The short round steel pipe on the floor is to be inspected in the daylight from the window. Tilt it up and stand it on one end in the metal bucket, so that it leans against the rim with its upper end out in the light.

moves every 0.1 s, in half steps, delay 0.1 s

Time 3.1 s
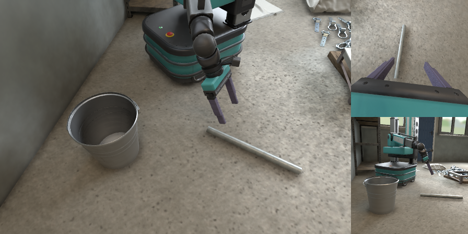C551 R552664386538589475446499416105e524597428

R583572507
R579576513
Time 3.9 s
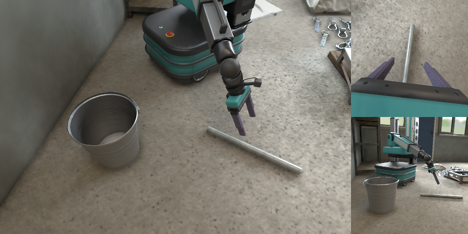C551 R573689392538589475446499416105e542618433

hold
hold
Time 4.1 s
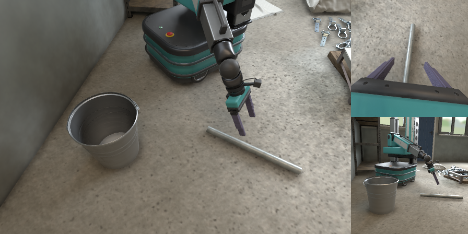C551 R573690392538589475446500416105e542618433

R500500500
R500502500
R500510500e500508498
R500522500e498524498
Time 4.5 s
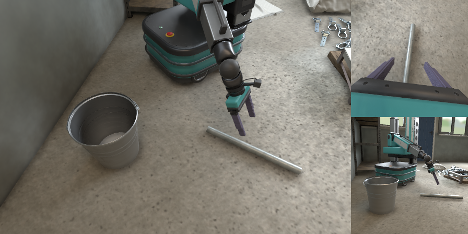C551 R573690392538589475446500416105e542619432

R500538500e498538498
R500550500e498550498
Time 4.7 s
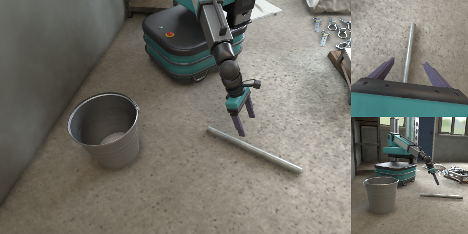C551 R573693392538589475446500416105e542623433

R500558500e500556498
R500556500e500554498
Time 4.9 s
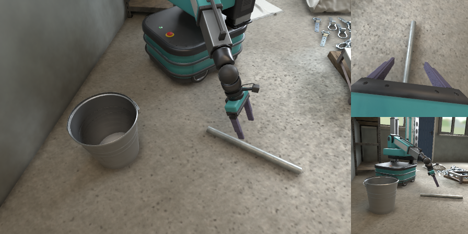C551 R573699392538589475446500416105e542629432

R500548500e498548498
R500546500e498546498
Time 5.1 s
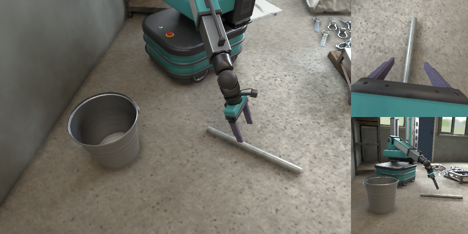C551 R573705392538589475446500416105e542635432

R500546500e498546498
R500546500e500546498
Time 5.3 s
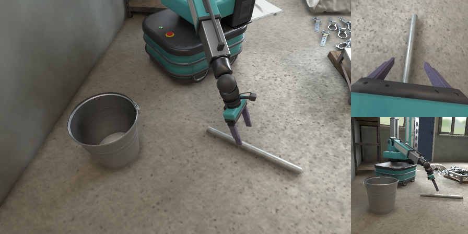C551 R573710392538589475446500416105e542640432

R500538500e500540498
R500528500e498528498
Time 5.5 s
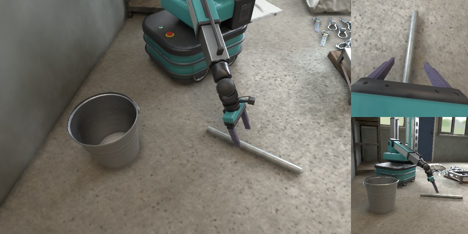C551 R573715392538589475446500416105e542644433

hold
hold
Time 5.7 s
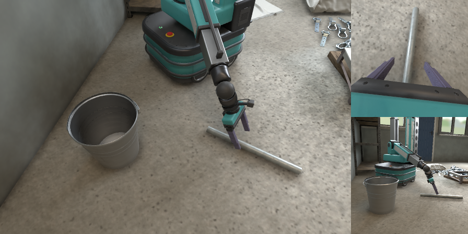C551 R573717392538589475446500416105e542646433

hold
hold
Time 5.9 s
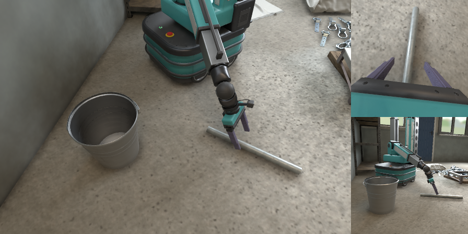C551 R573717392538589475446500416105e542646433

hold
hold
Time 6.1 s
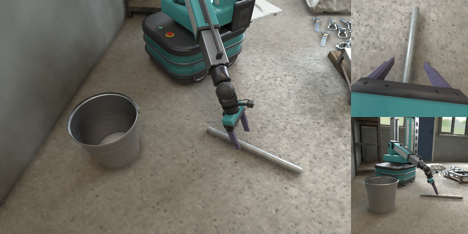C551 R573717392538589475446500416105e542646433

R506518496
R511536493
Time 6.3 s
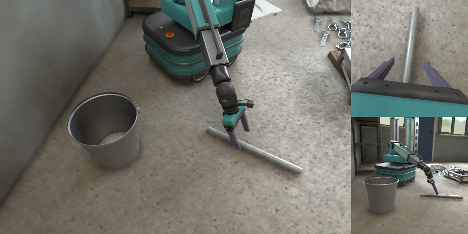C551 R573718392538589475446500416105e542647432

R513546491
R513546491502498500460
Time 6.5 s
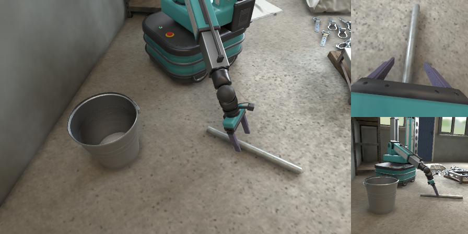C551 R575723391538589475446500416105e543651431

R511538493502498500460
R507526493500500500460
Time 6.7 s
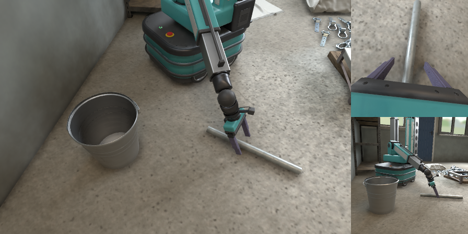C551 R576727390538589477447500415105e544655429

R504512498
hold
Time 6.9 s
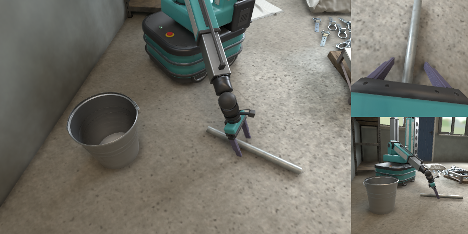C551 R576729390538589476447500415091e545656429

R500500500500500500468
R500500500500500500460
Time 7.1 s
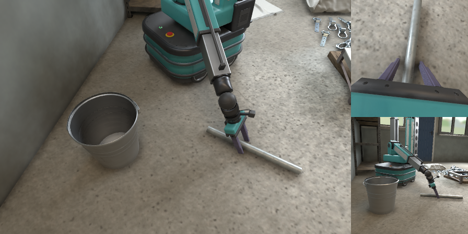C551 R576729390538589476447500415065e545656429

R500500500500500500460
R500500500500500500460
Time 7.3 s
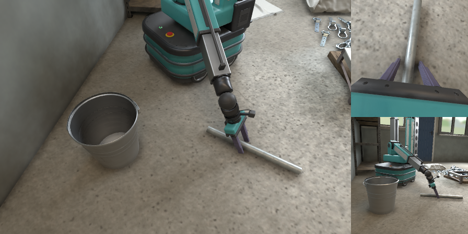C551 R576729390538589476447500415065e545656429

R500500500500500500460
R500500500500500500460
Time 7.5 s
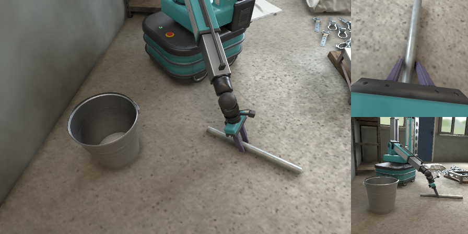C551 R576729390538589476447500415033e545656429

R500500500500500500490
R500500500500500498490
R500500500500500498490
R500500500500500500500
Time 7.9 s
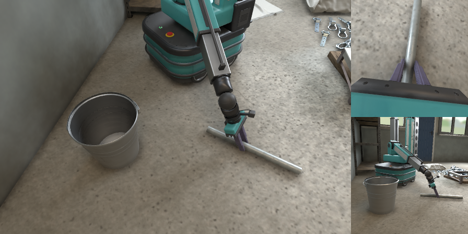C551 R576729390538589476447500415034e545656429

hold
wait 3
R494480499504500506500
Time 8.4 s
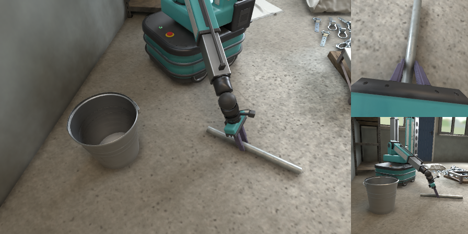C551 R576729390538589476447500415034e545656429

R490458499509500515500
R484432495514494523500
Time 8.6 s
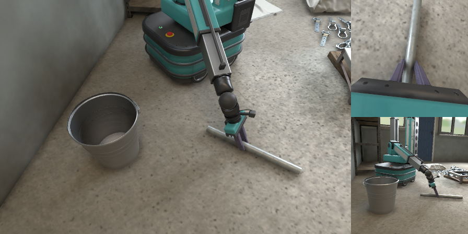C551 R575726390533592479447500415034e547652427

R479418494516490525500
R473406492518484525500
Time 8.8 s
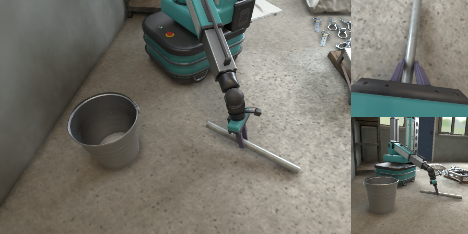C551 R573718390524596487450501414034e550643422

R473406492516478521500
R471412490516474519500
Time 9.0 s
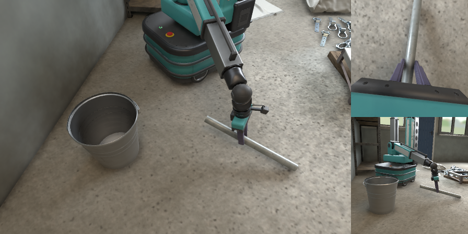C551 R570708389516599495456503410033e553633416

R469416491516472519500
R467416491515470517500
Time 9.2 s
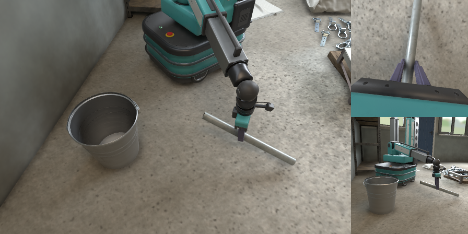C551 R567700388508600503466506406033e555626409

R467418489513470515500
R463420487511470515500
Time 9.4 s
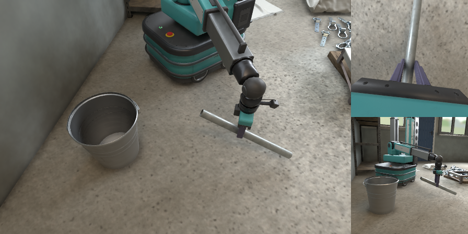C551 R563692387501600510476510403033e556619404

R461420487511468515500
R461422487511466515500
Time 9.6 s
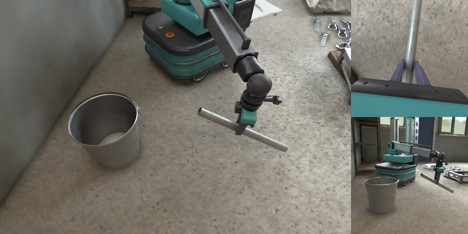C551 R559684386493599514488513402033e557612400

R459424487509466513500
R457424486507466511500
